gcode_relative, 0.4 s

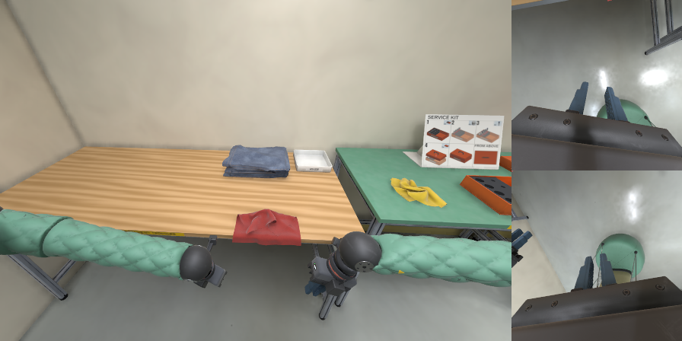R 438 -145 856, 0 38 -93, -1 -93 -38, 14. L 509 167 776, 36 -6 -93, -37 -92 -8, 31. Base. Head 3 33. Camera 149 4 1456, 83 4 -55, 5 -100 0

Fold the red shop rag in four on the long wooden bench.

T1 G91 G1 X0.3 Y-0.1 Z-0.2
T2 G91 G1 X31.0 Y16.5 Z-11.1 A11.3 B-10.0 C-7.6 S39.5
